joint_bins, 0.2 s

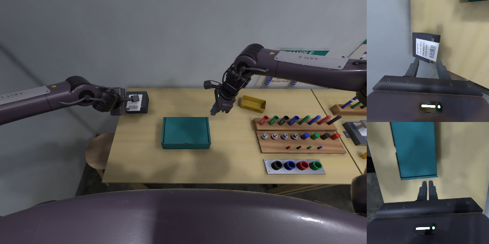R joints 93 37 -110 89 -60 11 53, 524 -135 972, 0 24 -97, 100 0 0, 5. L joints 83 61 -106 105 -39 -32 33, 577 271 969, 59 2 -81, -81 -2 -59, 45. Torso joints 833. Base. Head 0 58. Camera 125 1 1529, 53 0 -85, 0 -100 0

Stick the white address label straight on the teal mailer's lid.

128 128 128 128 128 128 128 17 120 120 126 114 140 129 121 105 128 128 128 128 128 128
